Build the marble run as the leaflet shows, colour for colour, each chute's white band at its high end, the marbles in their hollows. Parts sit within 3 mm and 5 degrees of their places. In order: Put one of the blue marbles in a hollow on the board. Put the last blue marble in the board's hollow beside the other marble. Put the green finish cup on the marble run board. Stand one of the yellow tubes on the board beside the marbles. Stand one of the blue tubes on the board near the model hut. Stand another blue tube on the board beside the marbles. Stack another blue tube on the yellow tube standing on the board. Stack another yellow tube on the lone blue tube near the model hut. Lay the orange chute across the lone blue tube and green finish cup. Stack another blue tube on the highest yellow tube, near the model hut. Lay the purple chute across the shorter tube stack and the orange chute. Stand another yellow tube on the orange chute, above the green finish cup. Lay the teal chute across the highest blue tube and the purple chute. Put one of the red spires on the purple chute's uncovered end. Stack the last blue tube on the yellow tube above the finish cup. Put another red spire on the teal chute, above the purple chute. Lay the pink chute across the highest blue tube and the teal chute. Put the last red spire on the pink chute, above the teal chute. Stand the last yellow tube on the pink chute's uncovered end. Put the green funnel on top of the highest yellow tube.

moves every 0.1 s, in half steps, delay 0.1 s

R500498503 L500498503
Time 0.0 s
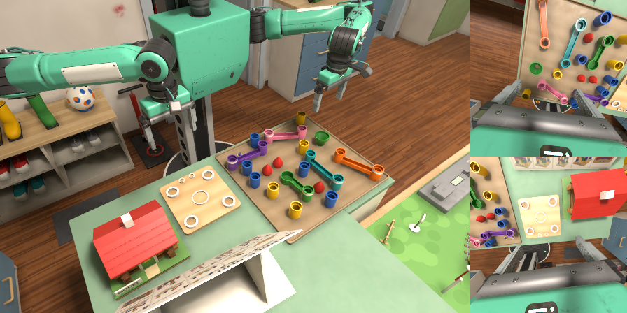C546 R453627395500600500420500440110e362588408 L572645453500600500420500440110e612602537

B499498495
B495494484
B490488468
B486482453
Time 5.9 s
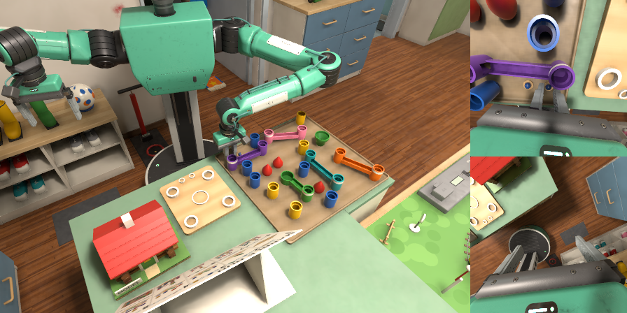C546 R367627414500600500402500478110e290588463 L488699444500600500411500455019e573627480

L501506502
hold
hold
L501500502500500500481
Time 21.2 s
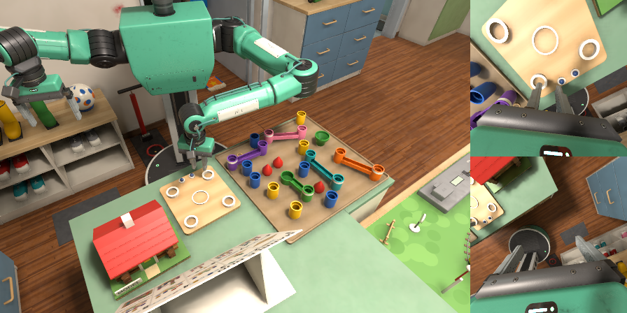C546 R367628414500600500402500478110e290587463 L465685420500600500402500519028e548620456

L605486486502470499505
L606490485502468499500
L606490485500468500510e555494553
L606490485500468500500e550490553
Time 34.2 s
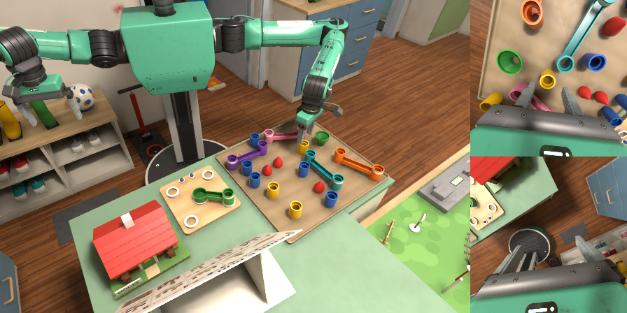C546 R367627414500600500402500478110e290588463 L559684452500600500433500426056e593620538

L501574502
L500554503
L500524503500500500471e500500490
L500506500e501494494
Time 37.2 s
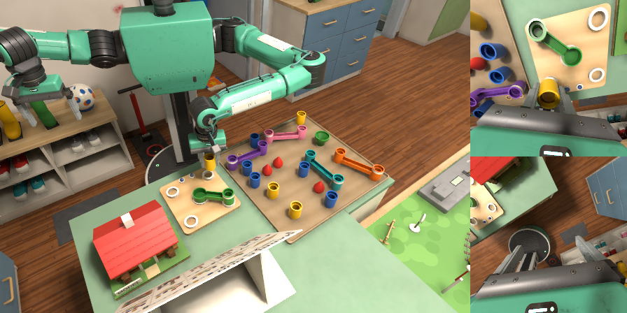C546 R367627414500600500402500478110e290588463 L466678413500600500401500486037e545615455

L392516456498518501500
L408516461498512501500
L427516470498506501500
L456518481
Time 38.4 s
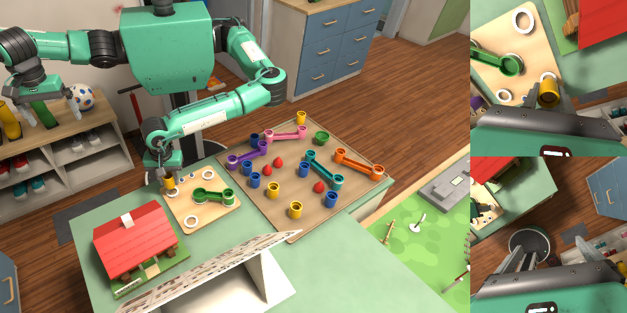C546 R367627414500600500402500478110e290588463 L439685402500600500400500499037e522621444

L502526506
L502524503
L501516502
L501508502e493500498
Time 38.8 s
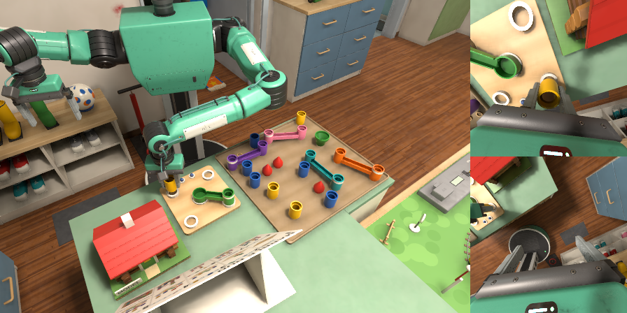C546 R367627414500600500402500478110e290588463 L439690403500600500400500499037e522624444

hold
hold
hold
hold
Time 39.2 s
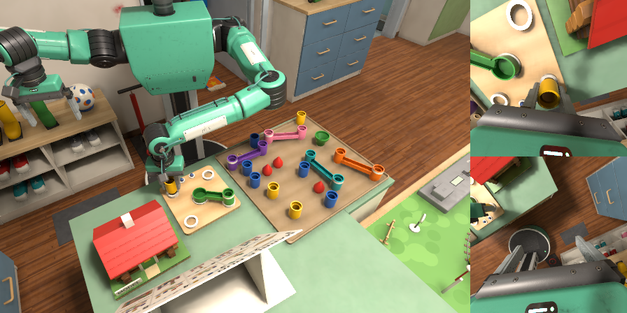C546 R367628414500600500402500478110e290588463 L439691403500600500400500499037e522623444

hold
L502498503
L504498505
hold
L502498503
hold
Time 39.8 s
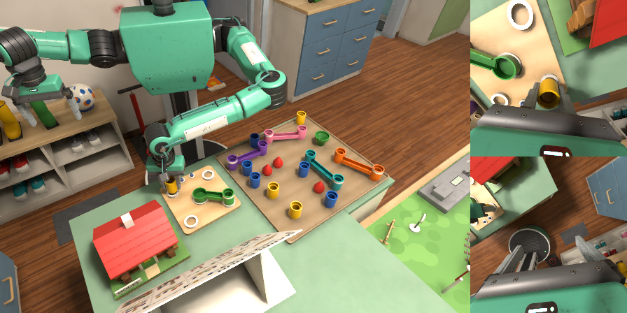C546 R367627414500600500402500478110e290588463 L439691403500600500400500499037e522623444

hold
L498502501
L498508501
L498514501
L501516502
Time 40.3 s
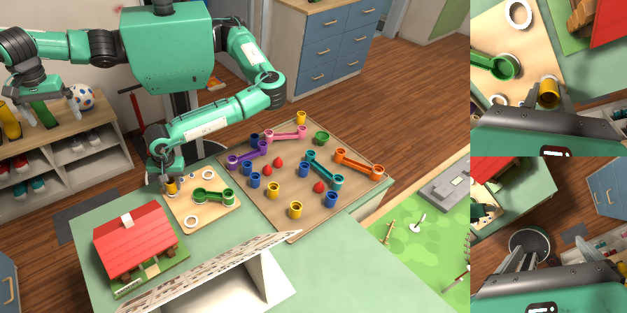C546 R367627414500600500402500478110e290588463 L439693403500600500400500499037e522624444

L501512502
L501508502
L501504502
hold
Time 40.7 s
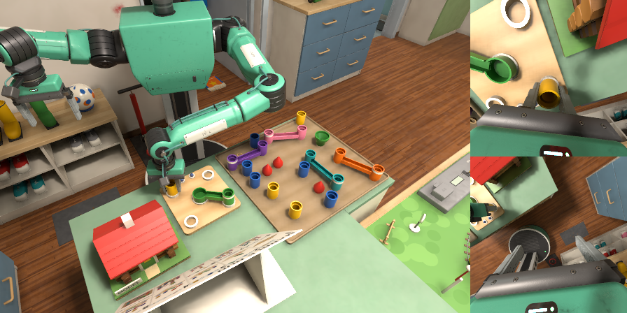C546 R367627414500600500402500478110e290588463 L439695403500600500400500499037e522625444

hold
L501502502500500500517
hold
hold
hold
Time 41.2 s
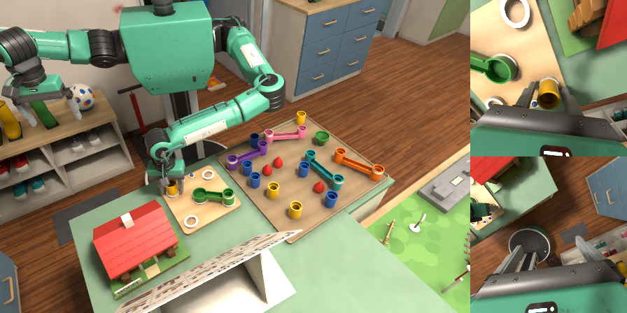C546 R367628414500600500402500478110e290588463 L439695403500600500400500499054e521625444

hold
hold
L501480502
L501458502
L507430502
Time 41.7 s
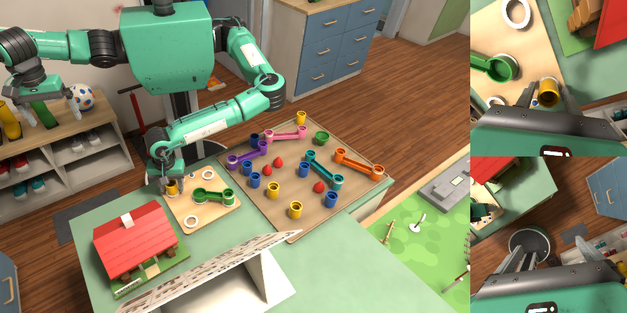C546 R367628414500600500402500478110e290588463 L439691403500600500400500499054e522624444

Re503500498 L515412504e515452504
L533408508e531446512
L553416510500498500500
L578442511
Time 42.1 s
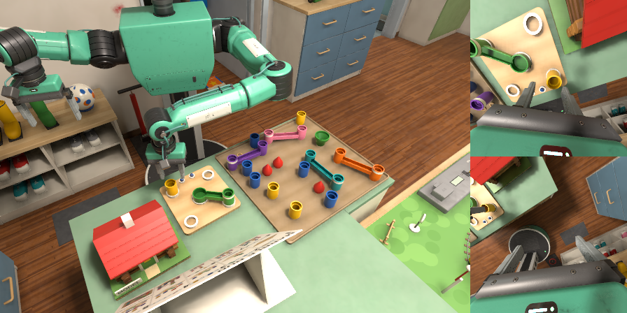C546 R367627414500600500402500478110e290588463 L446674404500600500400500498054e529613447

L595468513
L602494516
L602508516500498500500e578504544
L602516516e576506548
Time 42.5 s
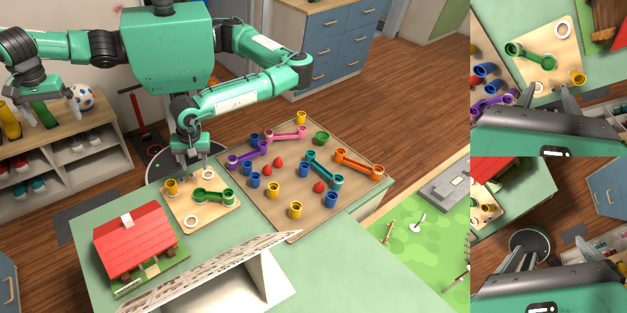C546 R367627414500600500402500478110e290588463 L466671406500600500400500497054e546612455

L602518513e573512550
L604520514e566512551
L602520516
L602522516500498500500
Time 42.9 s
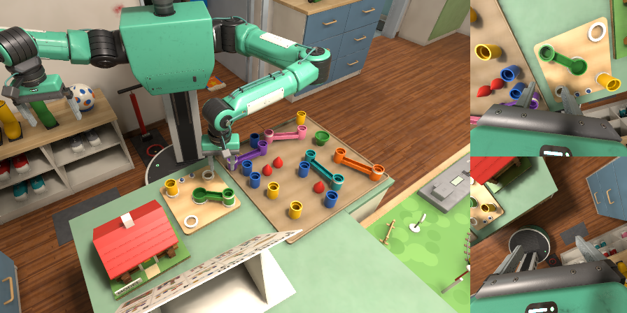C546 R367628414500600500402500478110e290588463 L488675409500600500400500497054e561615467

L598522514
L588526514
L573524510e535510539
Re502496496 L549522508e520506523
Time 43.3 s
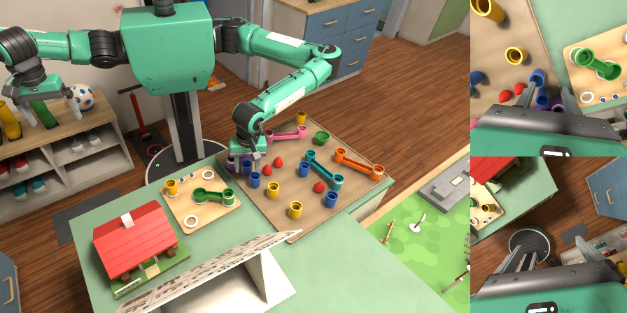C546 R367627414500600500402500478110e290587463 L506681411500600500400500496054e572618478

L526518505
L510512503
hold
hold
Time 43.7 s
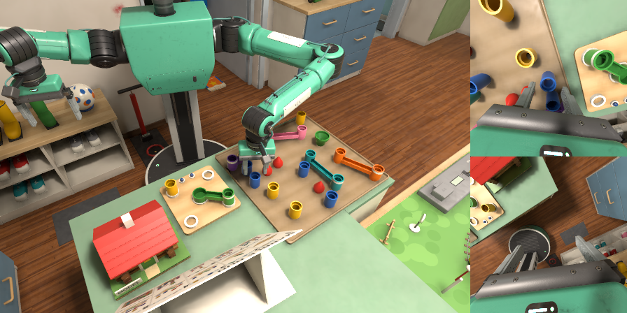C546 R367627414500600500402500478110e290588463 L510683411500600500400500496054e573618480

L500498503
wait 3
L498500501
hold
hold
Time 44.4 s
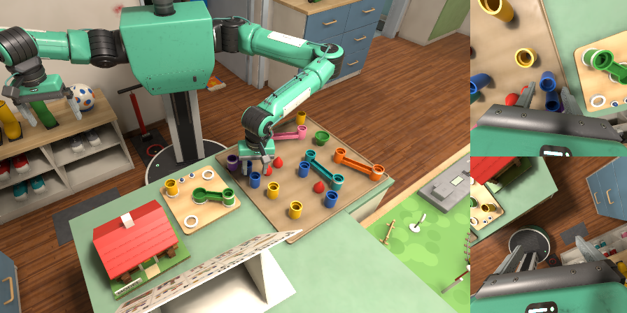C546 R367627414500600500402500478110e290588463 L509683411500600500400500496054e573619480

L501498502
hold
L502508503
L504526502
L504548502
L502562503
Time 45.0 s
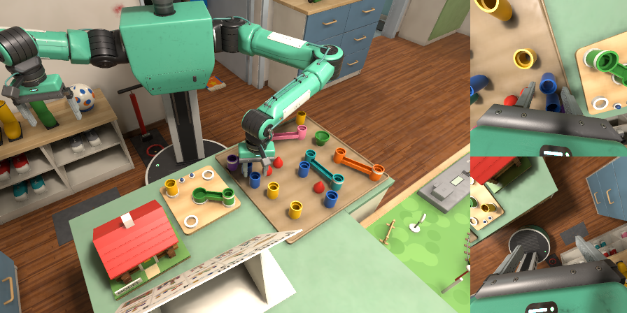C546 R367627414500600500402500478110e290588463 L510689411500600500400500496054e573621480

L502556503
L502534503
L501512502500500500472
L500504503
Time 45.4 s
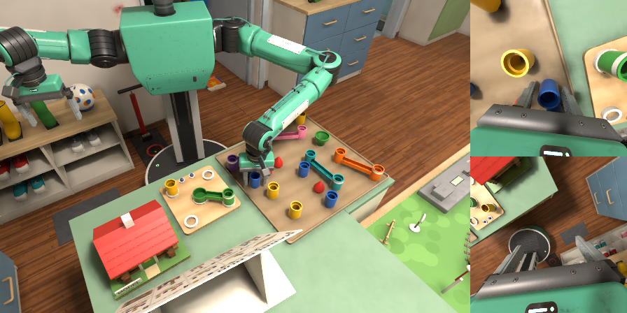C546 R367627414500600500402500478110e290588463 L510697411500600500400500496048e572625479

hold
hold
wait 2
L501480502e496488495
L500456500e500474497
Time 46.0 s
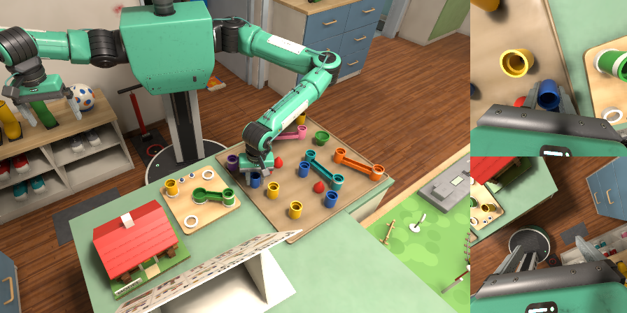C546 R367627414500600500402500478110e290588463 L510696411500600500400500496037e572625479

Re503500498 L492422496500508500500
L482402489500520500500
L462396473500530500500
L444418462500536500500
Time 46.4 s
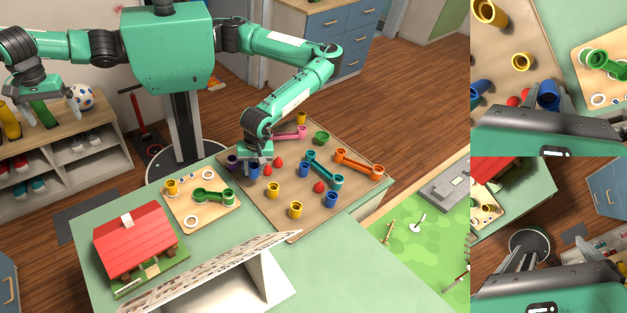C546 R367627414500600500402500478110e290588463 L506678408500600500400500509038e570616476

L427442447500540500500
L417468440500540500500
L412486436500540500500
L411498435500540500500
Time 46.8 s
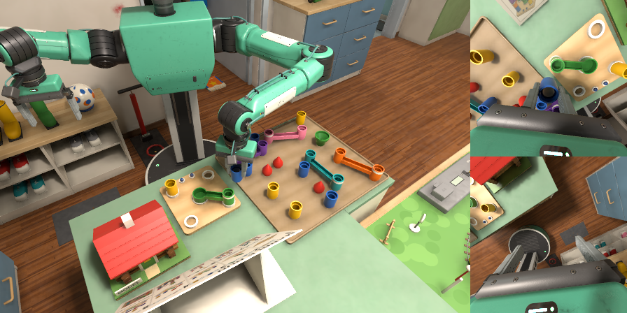C546 R367628414500600500402500478110e290588463 L489670396500600501407500538037e555613462

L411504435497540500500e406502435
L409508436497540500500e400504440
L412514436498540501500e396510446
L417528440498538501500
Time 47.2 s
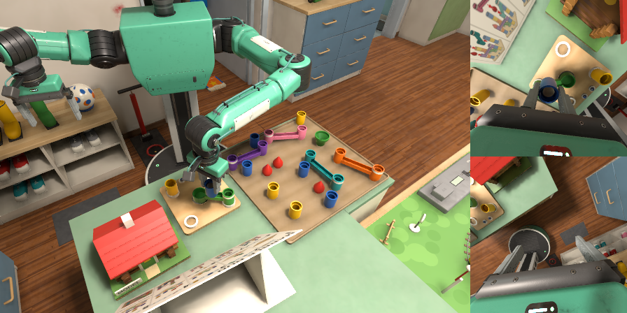C546 R367628414500600500402500478110e290588463 L470672382500600501423500563037e534614449

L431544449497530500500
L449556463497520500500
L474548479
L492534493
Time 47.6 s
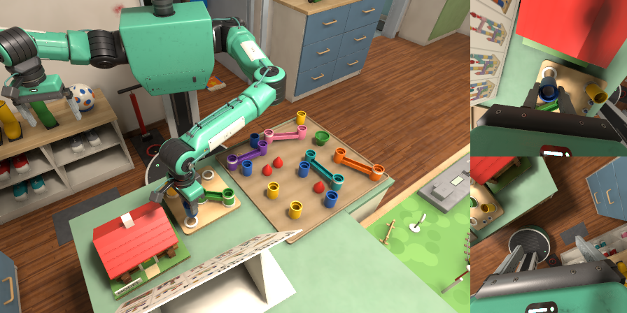C546 R367628414500600500402500478110e290588463 L458682373501600501434500575037e519620443

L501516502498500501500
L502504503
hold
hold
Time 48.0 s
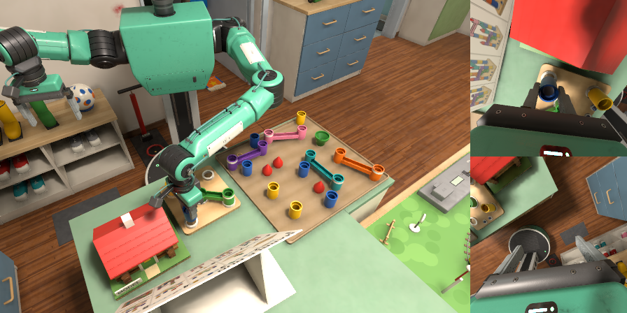C546 R367627414500600500402500478110e290588463 L458684373500600500434500575037e519622443

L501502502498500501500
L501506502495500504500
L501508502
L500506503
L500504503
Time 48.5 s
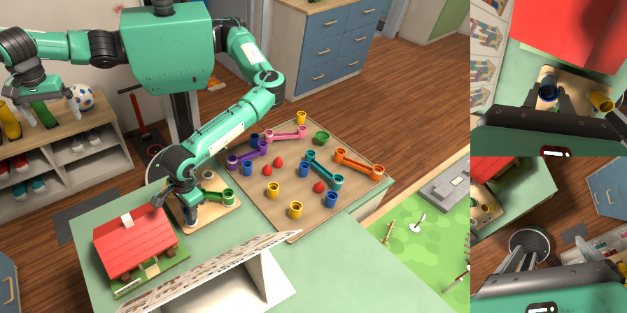C546 R367627414500600500402500478110e290588463 L458685373499600498434501575037e521623444

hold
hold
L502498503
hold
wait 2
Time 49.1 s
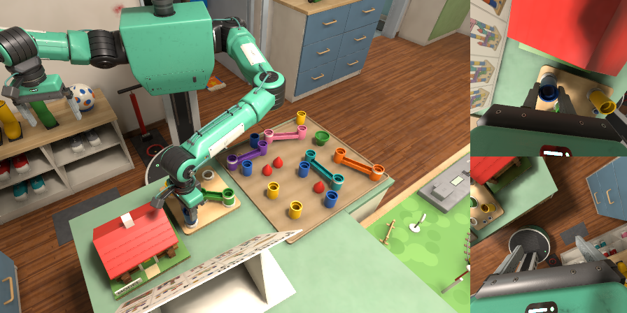C546 R367627414500600500402500478110e290588463 L458686373499600498434501575037e521623444

hold
hold
L502498503
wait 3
L500502503
L500506503
L500512503
L501514502
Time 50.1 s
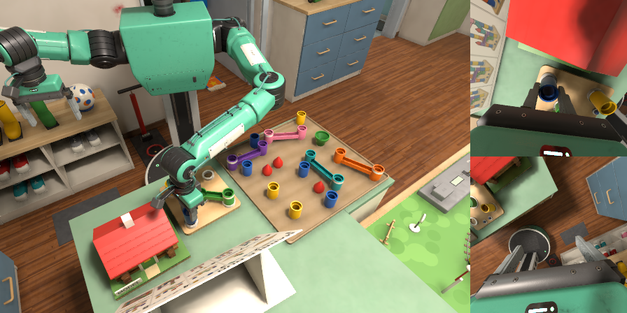C546 R367627414500600500402500478110e290588463 L457687373499600498434500575037e521624444

L501512502
L501508502e494502499
L502504503498500501500e496500498
Le500500500
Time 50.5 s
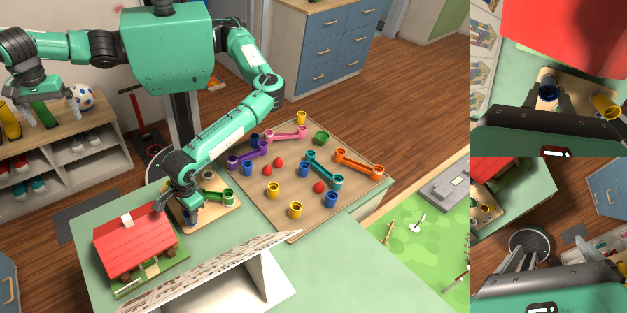C546 R367627414500600500402500478110e290587463 L457690373498600498434500575037e521625444

hold
hold
L501500502502500499517
hold
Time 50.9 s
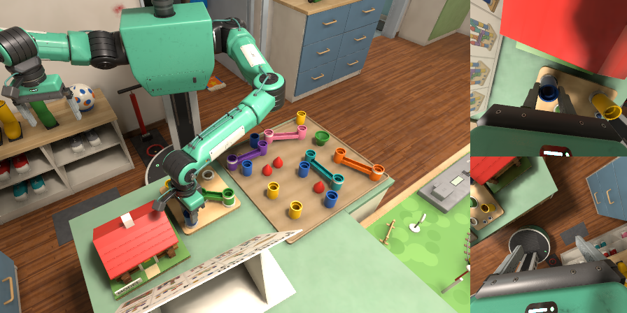C546 R367627414500600500402500478110e290588463 L457690373498600498434500575037e521625444

hold
hold
hold
hold
hold
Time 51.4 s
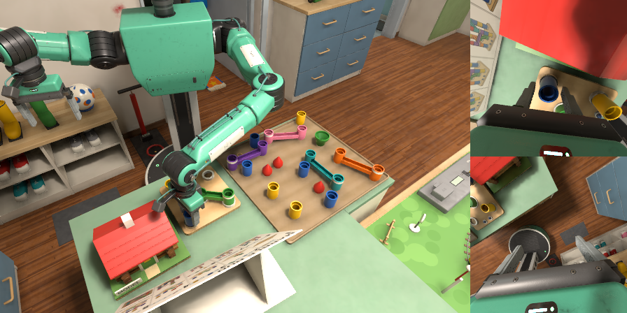C546 R367627414500600500402500478110e290588463 L457690373498600498434500575054e520625444

L500480503
L502458506
L512436519498504501500
L523430538500510500500
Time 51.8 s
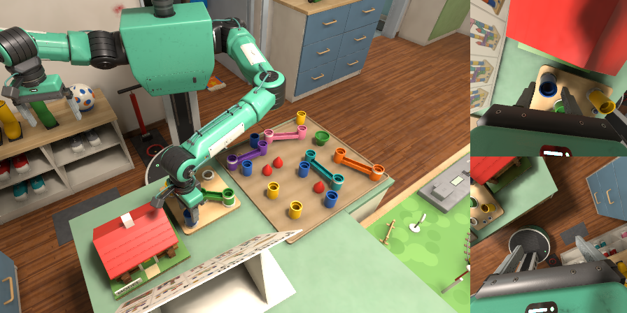C546 R367628414500600500402500478110e290588463 L458683375498600498434500576054e523621444

L539442561500520500500
L550464583500530500500e584478535
L557484592503536500500e590488543
L555496593503538500500e581492544
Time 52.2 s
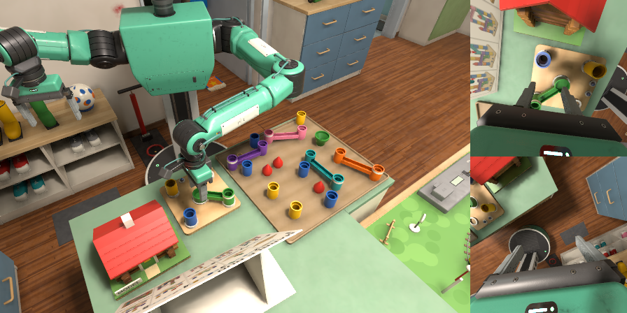C546 R367627414500600500402500478110e290587463 L468674390498600498450501587054e540616452

L554506595503538500500e579504548
L554506592502536499500e577508552
L557504592502536499500e570504553
L557510595502538499500e569506558
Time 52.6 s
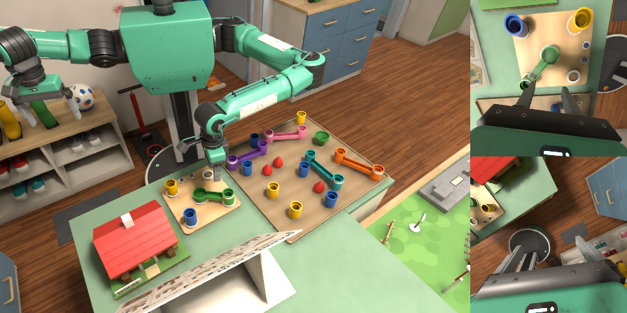C546 R367628414500600500402500478110e290587463 L479675409498600499475501597054e557616463

L555508593502538499500e567506562
L555508593502538499500e565506566
L555508593502538499500e559504568
L554508592502538499500e557502572
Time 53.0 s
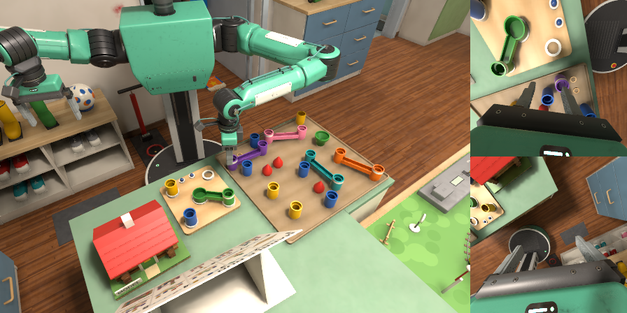C546 R367627414500600500402500478110e290587463 L491677428499600499503501600054e571616477

L554508592502538499500
L556506591502538499500
L558508594502536499500
L557510595502534499500
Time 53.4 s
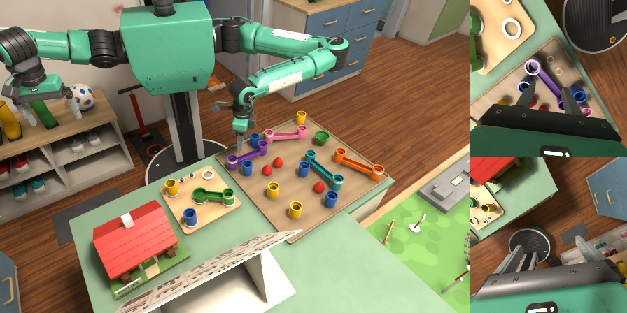C546 R367627414500600500402500478110e290588463 L503679447500600499530501595054e583618496

L551514587502524499500
L543518573502514499500
L529518548
L515516526503502500500
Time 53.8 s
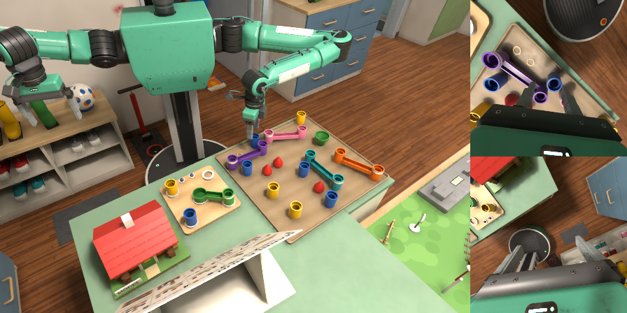C546 R367627414500600500402500478110e290588463 L512682462500600499542501591054e589620513

L506510511
hold
L500498503
hold
hold
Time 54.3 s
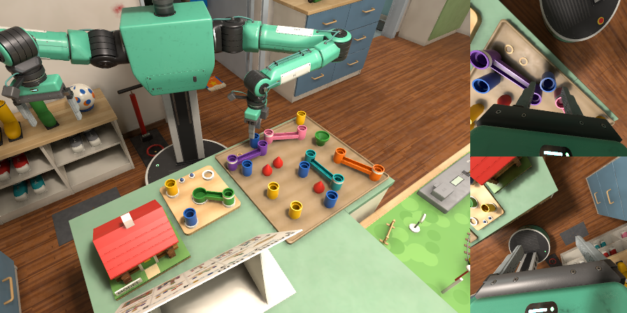C546 R367627414500600500402500478110e290588463 L513684463500600500542500591054e590620515

hold
L500500500
hold
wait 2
L500518500499500498503
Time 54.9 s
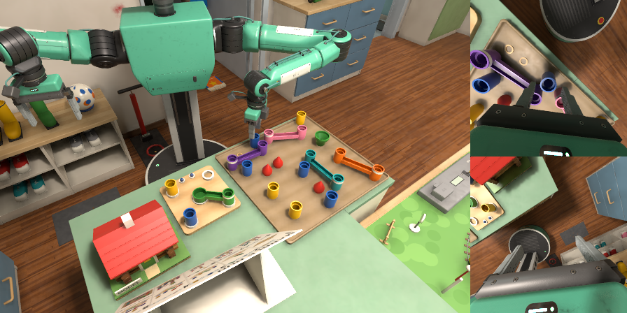C546 R367627414500600500402500478110e290588463 L513684463500600500542500591054e590621515

L500538500e500508493
L500556500
L500560500
L501544502
